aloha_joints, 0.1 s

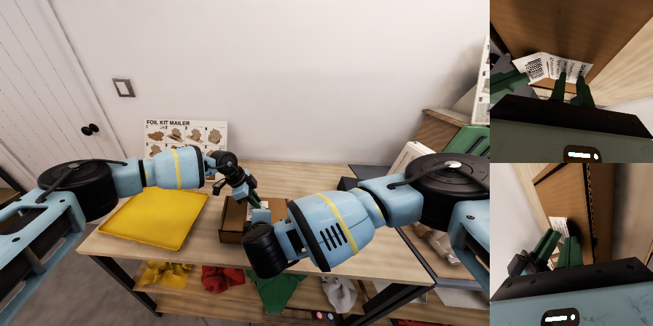R joints 113 11 -116 117 -145 84 28, 482 -8 953, 76 4 -65, -65 -2 -76, 0. L joints 105 20 -98 74 -69 54 -44, 566 -3 945, 2 -54 -84, 100 1 1, 20. Torso joints 466. Base. Head 5 35. Camera 162 7 1402, 82 7 -57, 9 -100 0
[1.825, 0.349, -1.717, 1.296, -1.212, 0.936, -0.762, 0.19, 1.977, 0.199, -2.021, 2.039, -2.539, 1.462, 0.480, 0.00, 0.466, 0.000, 0.000, 0.000, 0.087, 0.611]

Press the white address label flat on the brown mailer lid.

[1.815, 0.347, -1.718, 1.289, -1.216, 0.930, -0.769, 0.19, 1.976, 0.200, -2.021, 2.037, -2.535, 1.457, 0.476, 0.01, 0.466, 0.000, 0.000, 0.000, 0.087, 0.611]
